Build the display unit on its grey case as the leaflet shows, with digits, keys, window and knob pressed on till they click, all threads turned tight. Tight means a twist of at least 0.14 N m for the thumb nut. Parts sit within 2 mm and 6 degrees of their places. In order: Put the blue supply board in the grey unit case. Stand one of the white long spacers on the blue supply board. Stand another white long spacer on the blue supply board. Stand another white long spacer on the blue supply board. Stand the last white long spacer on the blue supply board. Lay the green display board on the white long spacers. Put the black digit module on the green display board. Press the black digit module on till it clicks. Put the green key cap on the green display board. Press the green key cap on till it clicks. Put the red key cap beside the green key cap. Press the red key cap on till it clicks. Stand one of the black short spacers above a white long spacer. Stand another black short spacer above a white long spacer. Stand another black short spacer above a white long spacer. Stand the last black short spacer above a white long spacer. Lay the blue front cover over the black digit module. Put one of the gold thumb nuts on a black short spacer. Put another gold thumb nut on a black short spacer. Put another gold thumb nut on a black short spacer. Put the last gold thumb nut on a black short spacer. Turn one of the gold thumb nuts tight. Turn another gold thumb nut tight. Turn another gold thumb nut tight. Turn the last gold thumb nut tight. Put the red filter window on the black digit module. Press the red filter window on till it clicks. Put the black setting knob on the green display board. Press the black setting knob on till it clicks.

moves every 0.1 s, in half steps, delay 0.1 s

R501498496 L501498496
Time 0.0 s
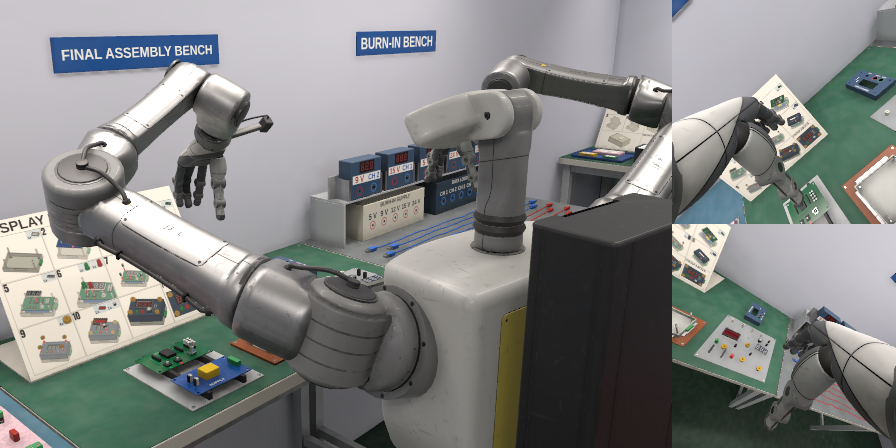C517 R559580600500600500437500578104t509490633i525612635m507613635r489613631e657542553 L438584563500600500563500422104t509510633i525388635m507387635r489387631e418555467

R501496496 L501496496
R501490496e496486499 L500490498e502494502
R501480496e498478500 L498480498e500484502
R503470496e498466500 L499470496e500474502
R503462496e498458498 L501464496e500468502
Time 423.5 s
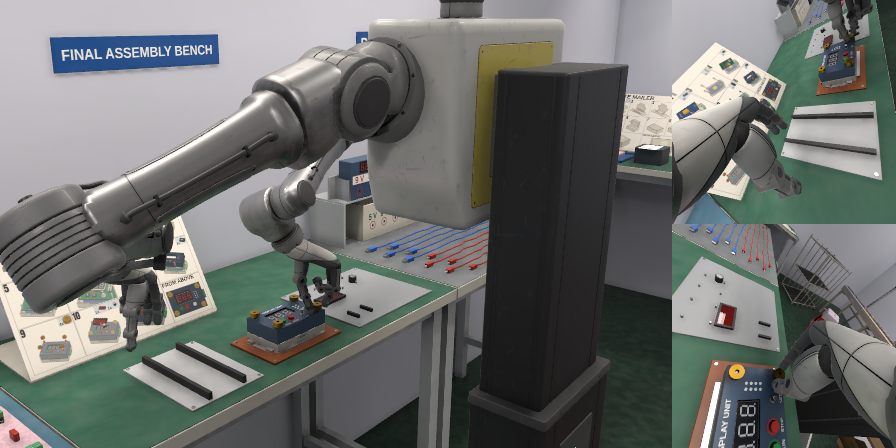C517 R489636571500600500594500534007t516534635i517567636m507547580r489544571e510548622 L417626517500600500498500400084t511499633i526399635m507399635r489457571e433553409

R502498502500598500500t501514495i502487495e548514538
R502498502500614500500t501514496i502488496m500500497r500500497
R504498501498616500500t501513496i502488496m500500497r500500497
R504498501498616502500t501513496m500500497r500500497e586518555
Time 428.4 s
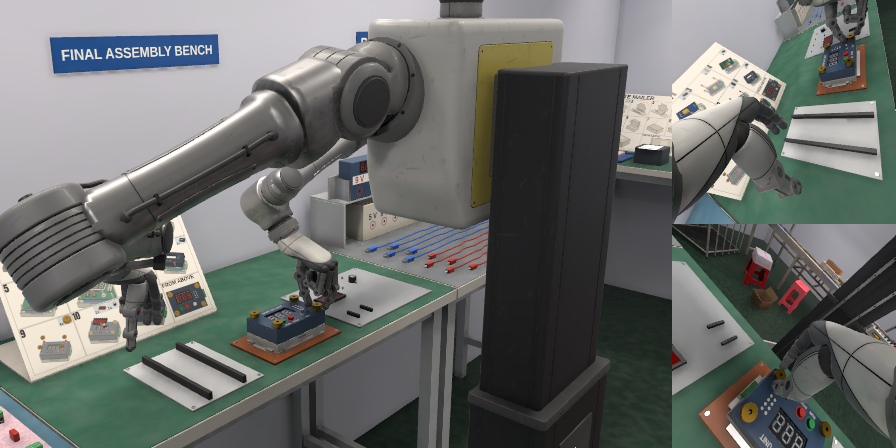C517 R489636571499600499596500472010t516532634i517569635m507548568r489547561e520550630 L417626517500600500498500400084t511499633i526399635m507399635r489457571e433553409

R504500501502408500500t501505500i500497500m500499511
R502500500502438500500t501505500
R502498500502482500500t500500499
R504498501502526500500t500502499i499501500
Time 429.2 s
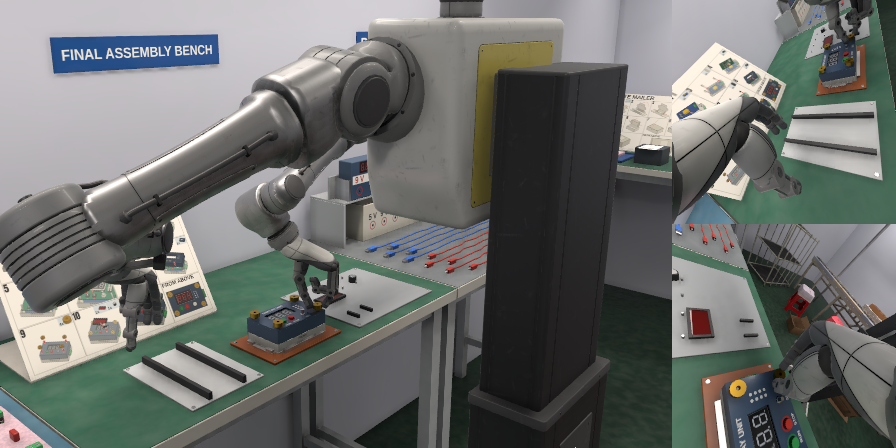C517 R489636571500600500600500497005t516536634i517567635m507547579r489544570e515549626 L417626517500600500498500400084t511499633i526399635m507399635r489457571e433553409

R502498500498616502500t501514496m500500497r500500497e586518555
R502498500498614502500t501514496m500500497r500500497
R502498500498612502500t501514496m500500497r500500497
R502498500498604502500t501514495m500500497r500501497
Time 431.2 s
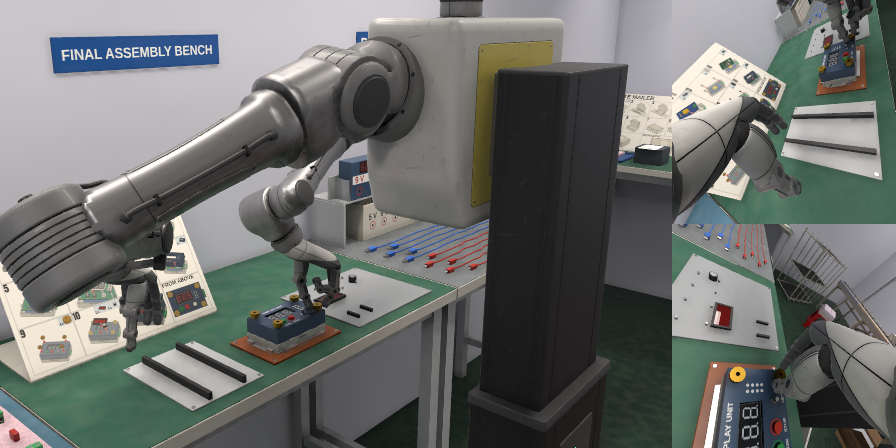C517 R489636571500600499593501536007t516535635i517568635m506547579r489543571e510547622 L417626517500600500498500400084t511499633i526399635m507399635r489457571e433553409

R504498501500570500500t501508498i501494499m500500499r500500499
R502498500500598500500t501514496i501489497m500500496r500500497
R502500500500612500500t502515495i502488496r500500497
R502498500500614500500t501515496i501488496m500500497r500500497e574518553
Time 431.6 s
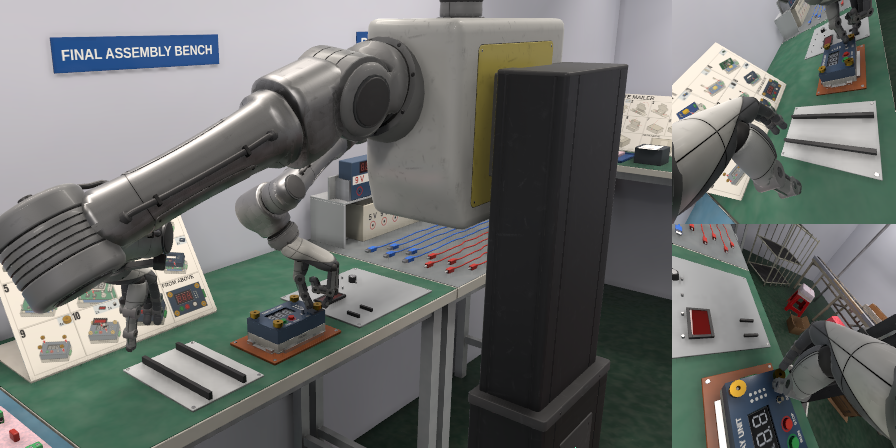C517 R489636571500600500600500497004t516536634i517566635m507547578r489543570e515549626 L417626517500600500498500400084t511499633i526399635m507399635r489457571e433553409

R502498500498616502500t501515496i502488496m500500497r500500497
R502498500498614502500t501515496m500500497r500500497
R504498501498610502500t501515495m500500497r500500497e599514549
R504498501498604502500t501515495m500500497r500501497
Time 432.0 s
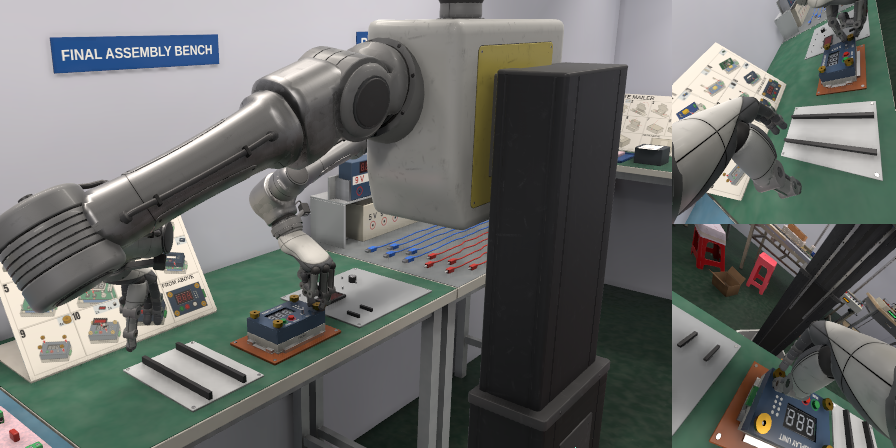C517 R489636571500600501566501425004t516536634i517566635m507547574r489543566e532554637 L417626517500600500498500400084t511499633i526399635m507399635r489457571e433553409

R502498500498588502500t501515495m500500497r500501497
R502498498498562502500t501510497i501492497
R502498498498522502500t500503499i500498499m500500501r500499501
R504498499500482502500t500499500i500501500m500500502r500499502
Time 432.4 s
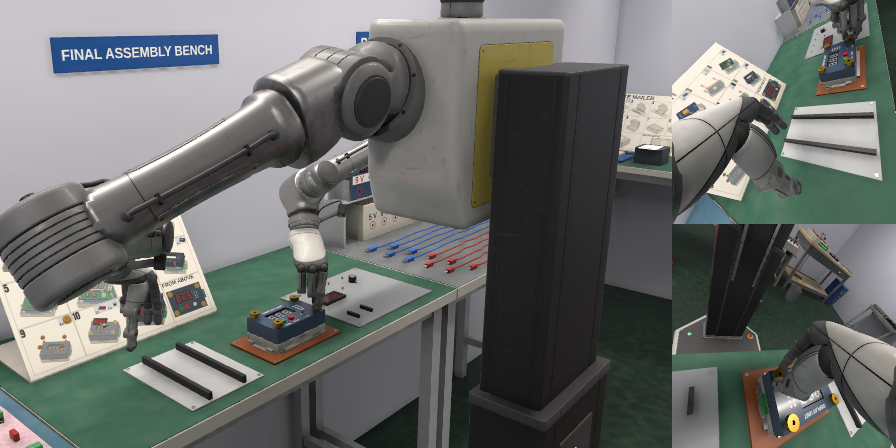C517 R489636571500600501511501401004t516536634i517566635m507547571r489544562e549556643 L417626517500600500498500400084t511499633i526399635m507399635r489457571e433553409

R502498498500440500500
R502498498500410500500
R502496498500392500500t500499500i500501500
R502496498500384500500t500498500i500503500e391478447
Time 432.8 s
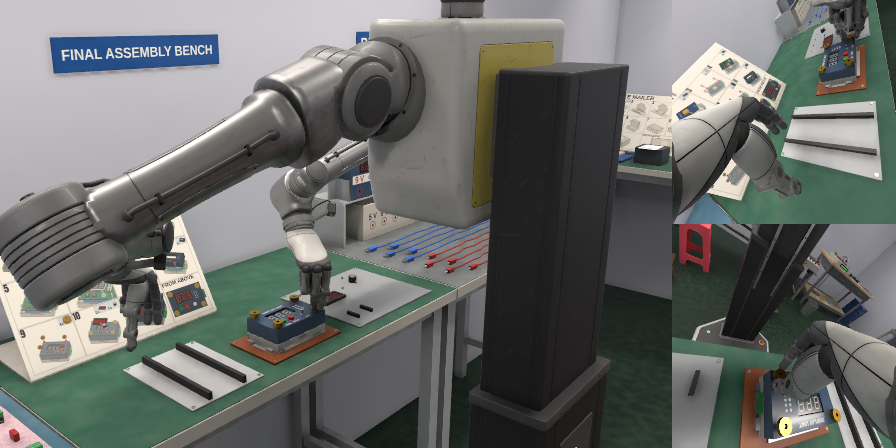C517 R489636571500600500544500410007t516534635i517568635m507547572r489543564e540554640 L417626517500600500498500400084t511499633i526399635m507399635r489457571e433553409

R502498500502380500500
R502498500502380500500i500501500
R504500501502382498500t500498500m500500502r500500503
R504500501502386498500t501503500i499500500m500500508r500500507e428478445
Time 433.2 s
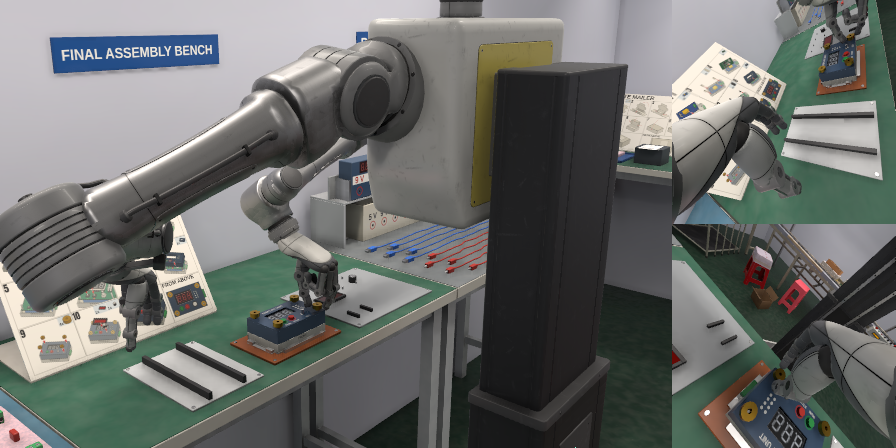C517 R489636571499600499596501472010t516532635i517571635m507547573r489543564e520551630 L417626517500600500498500400084t511499633i526399635m507399635r489457571e433553409

R502500500504406501500t501506500i499497501
R502498500502436500500
R504498501502482500500t500500499i500495500
R504498501502526500500t500503499
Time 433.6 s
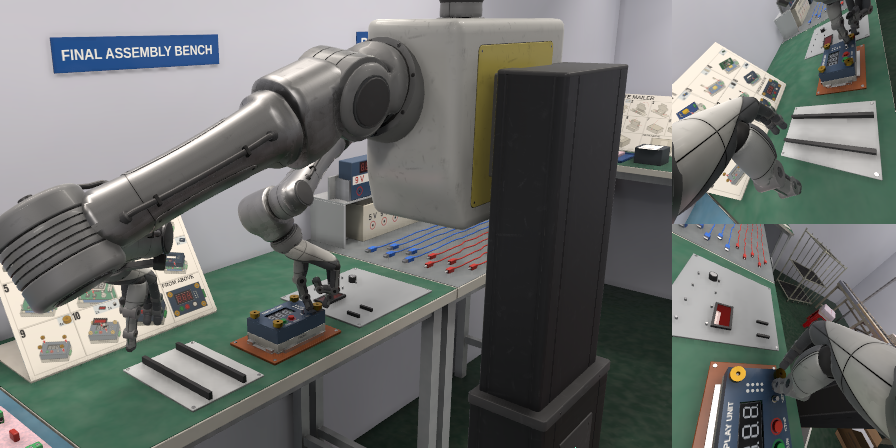C517 R489636571500600500593500536007t516535635i516569636m507547580r489543571e510547621 L417626516500600500498500400084t511499633i526399635m507399635r489457571e433553409

R504500501500570500500t501509498i501492498m500500499r500500499
R502498500500598500500t502515496i502488496m500500496r500500497
R502498500500612500500t502517495i503486495
R502498500500616502500t501516495i502487495m500500497r500500497e574516553
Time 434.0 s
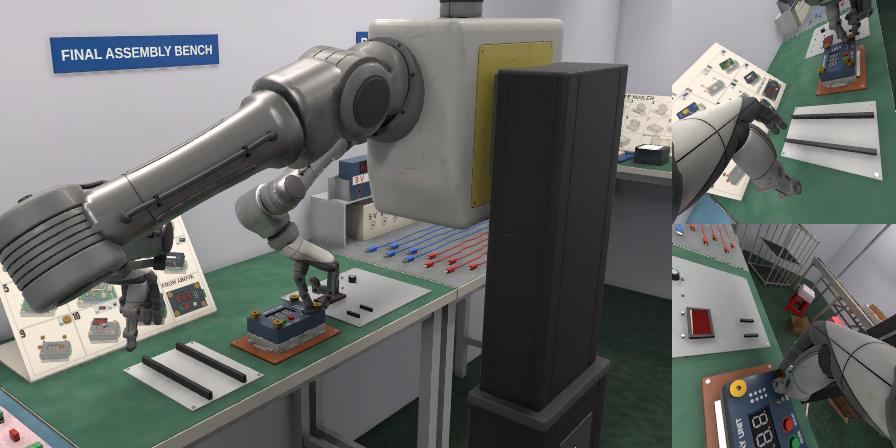C517 R489636571500600500600500497005t516536635i517566636m507547579r489543570e515550626 L417626517500600500498500400084t511499633i526399635m507399635r489457571e433553409

R502498500498616502500t502517495m500500497r500500497
R502498500498614502500t502516495m500500497r500500497
R502498500498610502500t502516495i502487496m500500497r500500497
R502498500498604502500t502516495m500500497r500501497e596512542
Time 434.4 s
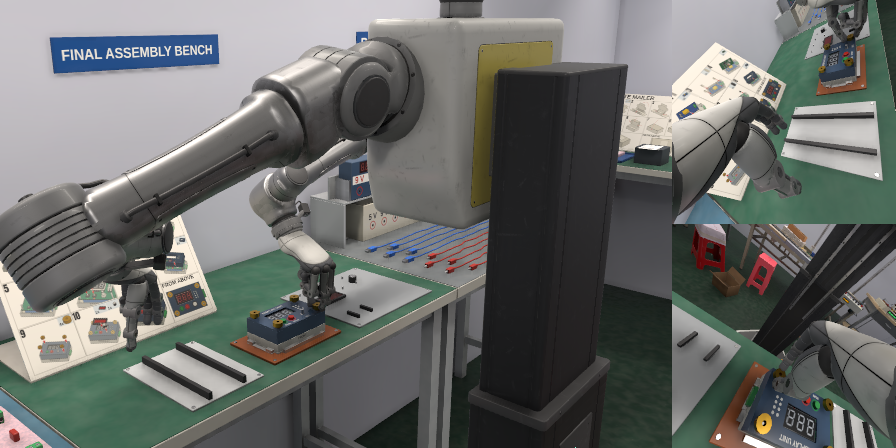C517 R489637571500600501567501425004t516536634i517565635m507548575r489543566e532553636 L417626517500600500498500400084t511499633i526399635m507399635r489457571e433553409

R502498500498588502500t502516495m500500497r500501497
R502498500498566502500t502516495m500500497
R502498498498536502500t502516495m500500497r500501498
Rt502516495m500501497
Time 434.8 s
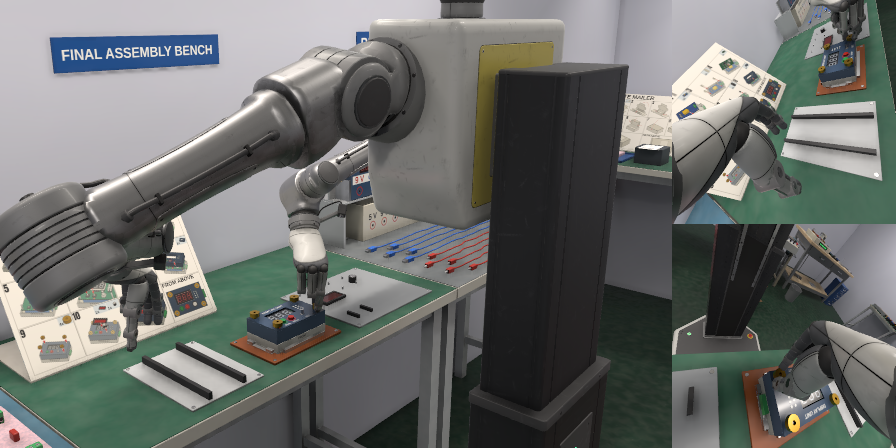C517 R489637571500600500510500401004t516537634i517566635m507548571r489544562e549556643 L417626517500600500498500400084t511499633i526399635m507399635r489457571e433553408

Rt502516495r500501499
Rt502516495r500502499
R504498499500498500500t501511497i501490497r500501500
R504498499500486500500t500503499i500497499r500499500
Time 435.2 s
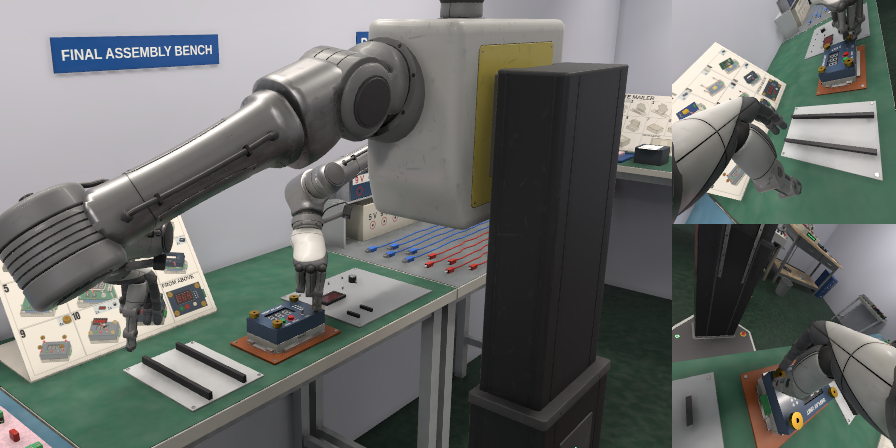C517 R489637571500600500505500400005t516536634i517566635m507549568r489547560e551556644 L417626517500600500498500400084t511499633i526399635m507399635r489457571e432553409

R504498499502468500500t500499500i500501500
R502498500502438500500
R502496500500412500500i500501500
R500496500500394500500t500499500
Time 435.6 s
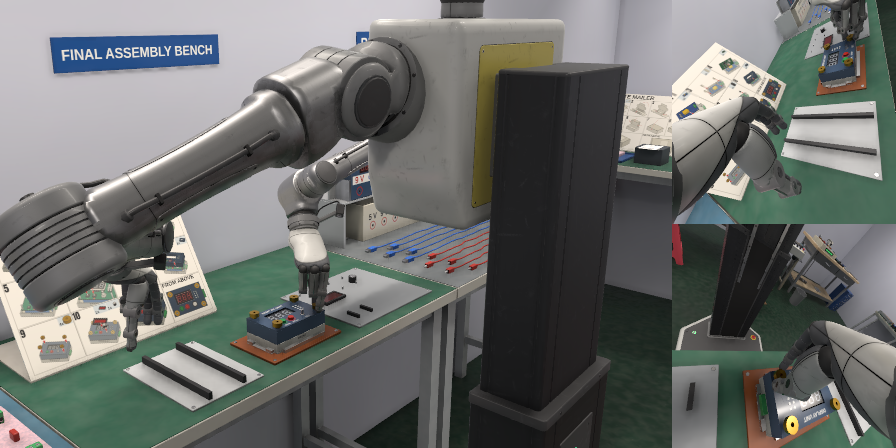C517 R489637571500600501528501404008t516534635i517568636m507549568r489545560e544555642 L417626517500600500498500400084t511499633i526399635m507399635r489457571e433553409

R502498498500384500500t500497500i500502500
R504498499502380498500t499496500i500503500e394480440
R502498500502382498500m500500502r500500502
R502498500502380500500i500501500m500498504r500499505
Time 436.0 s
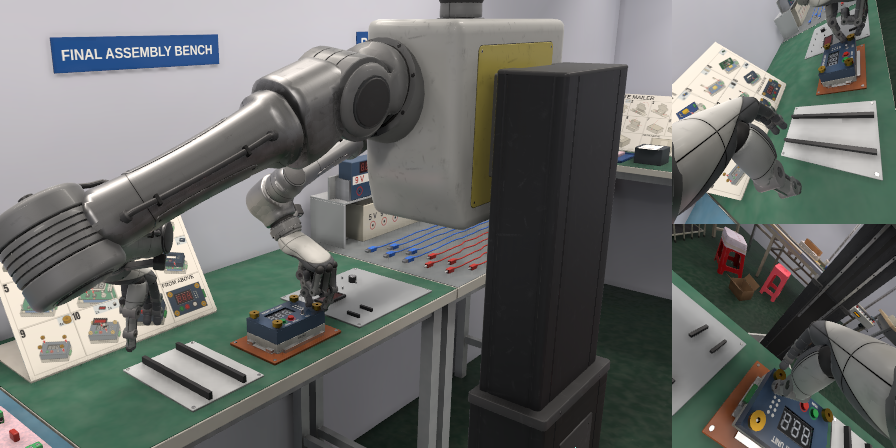C517 R489636571499600499592500462012t515531635i517571636m507549568r489545561e520551630 L417626517500600500498500400084t511499633i526399635m507399635r489457571e433553409

R504500501502384500500t501505500i500497500m499498512r500498510e428478445
R504500501504408501500t501507500i500494500
R502500500502438500500t501507500i500494500r500500505
R502498500502482500500t501503499i500498499m500501502
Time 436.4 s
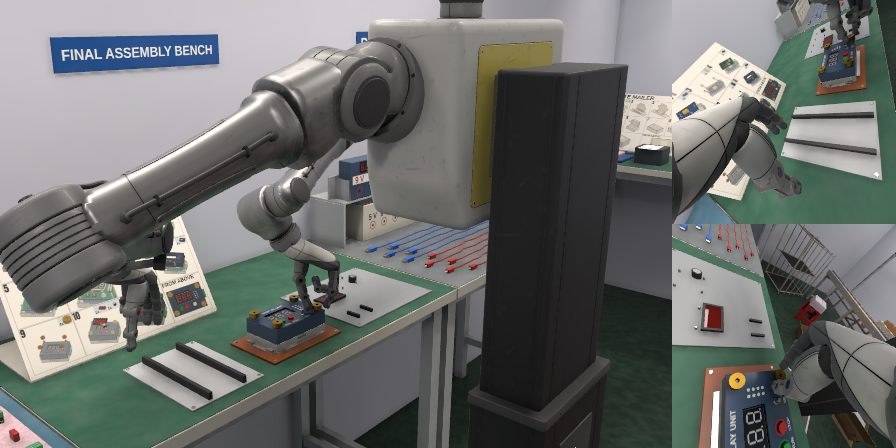C517 R489637571500600500595500532007t516534635i517567636m506546579r489543570e510547622 L417626516500600500498500400084t511499633i526399635m507399635r489457571e433553409

R504498501502526500500t501508498i501494498m500501499r500500499
R504498501500570500500t501513496i501489496m500500497r500500497
R502498502500598500500t502516495i502487496m500500496r500500497
R502498502500612500500t501516495r500500497
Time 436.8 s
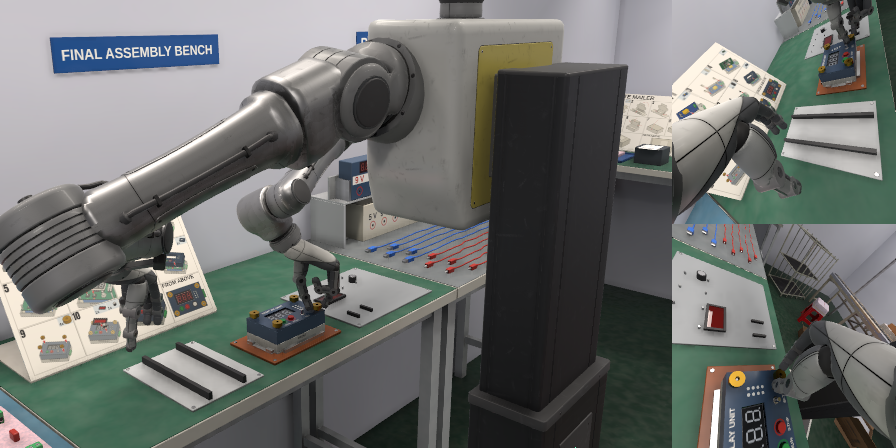C517 R489637571500600500599500516005t516535635i517565635m506547579r489543570e512548624 L417626517500600500498500400084t511499633i526399635m507399635r489457571e432553409

R502498500500616500500t501516495i502487496m500500497r500500497e574516553
R502498500498616502500t501515495m500500497r500500497
R502498500498616502500t501515495m500500497r500500497
R502498500498612502500t501515495m500500497r500501497
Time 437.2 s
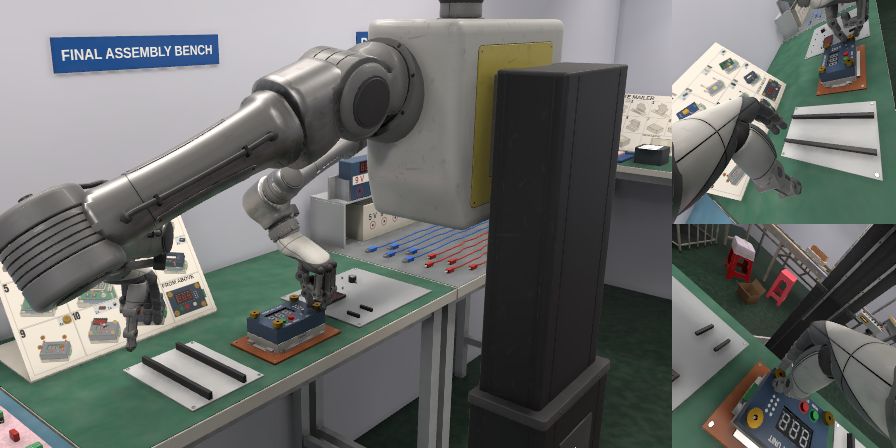C517 R489637571500600501580500440004t516536634i517565635m507547575r489544566e527552634 L417626517500600500498500400084t511499633i526399635m507399635r489457571e433553409

R502498500500604502500t501515495m500500497r500501497e597512540
R502498500500586502500t501515495m500500497
R502498500498562502500t501511497i502490497
R502498498498522502500t500503499i500497499m500500501r500500501
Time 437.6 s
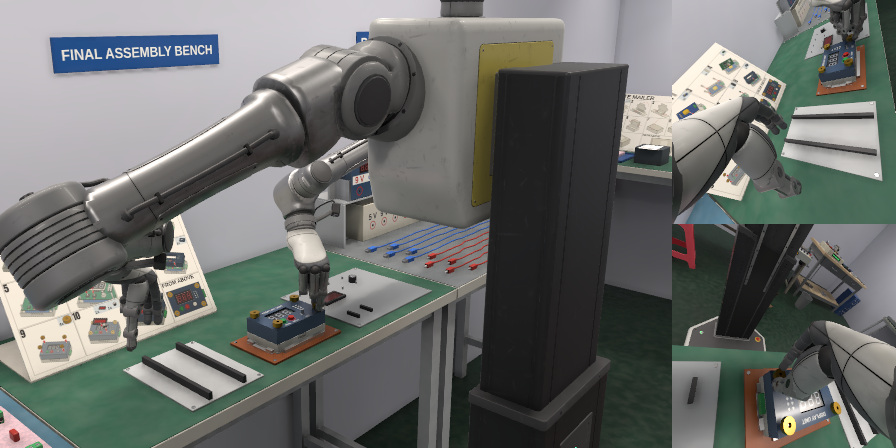C517 R489637571501600501521501402004t516536634i517565635m507548571r489544562e546555642 L417626517500600500498500400084t511499633i526399635m507399635r489457571e433553409

R502496498498482502500t500499500i500501500m500500502
R502496498500440502500
R502498500500410502500i500501500
R502498498500392500500t500500499
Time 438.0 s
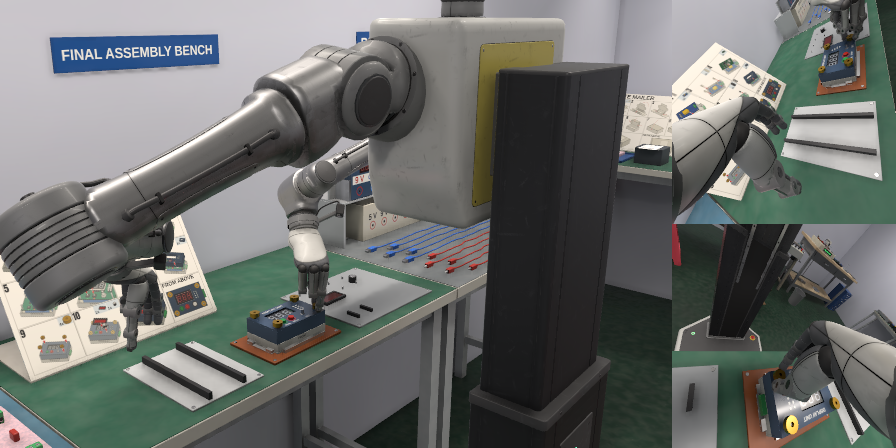C517 R489637571500600500535500406008t516534635i517568636m507548572r489544563e540554640 L417626517500600500498500400084t511499633i526399635m507399635r489457571e433553409

R502496498502384500500t500497500i500503500e389478447
R502496500502380500500
R502498500502380498500i500502500
R504500501502380498500m500500502r500499504e415480439
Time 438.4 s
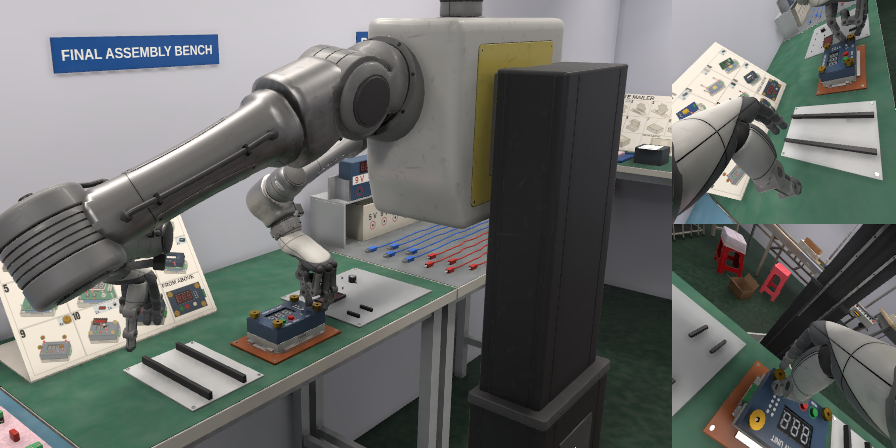C517 R489636571499600499588501452011t515532634i517570636m507548572r489545563e525551633 L416626517500600500498500400084t511499633i526399635m507399635r489457571e433553409

R504500501502386500500t500503500i499498500m500499508r500499508
R504500501502406500500t501506500i500495500
R502498500502436500500r500500504
R502498500502482500500t500501500i500495500
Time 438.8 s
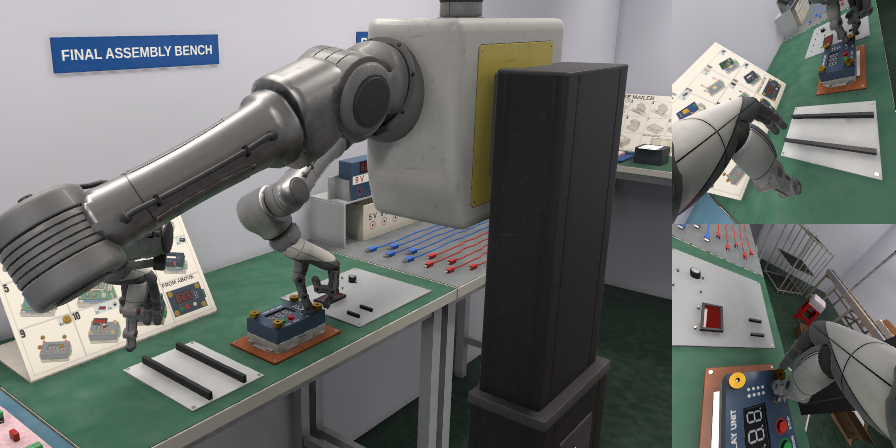C517 R489637571500600499596500527008t516533635i517569636m507546579r489543570e511548623 L417626517500600500498500400084t511499633i526399635m507399635r489457571e433553409

R504498501502526500500t500505498i500495498
R504500501502570500500t501511496i501490496m500500497r500500497
R502500500500598500500t501516495i502487495
R502498500500612500500t501515495m500500496r500500497e563516549
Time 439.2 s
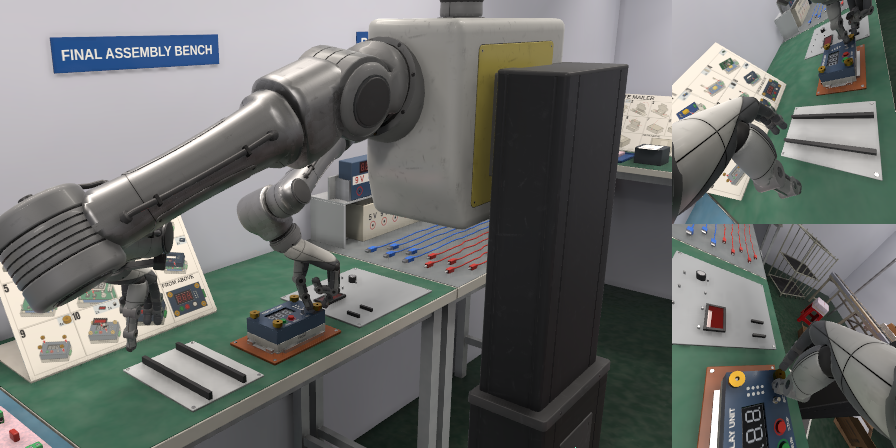C517 R489637571500600500599500516005t516534634i517565635m507547580r489543570e512549624 L417626517500600500498500400084t511499633i526399635m507399635r489457571e433553409

R502498500498614500500t501514496m500500497r500500497
R502498500498616502500t501514496m500500497r500500497
R502496500498614502500t501514496m500500497r500500497e594516554
R502496500500612502500t501514496m500500497r500501497
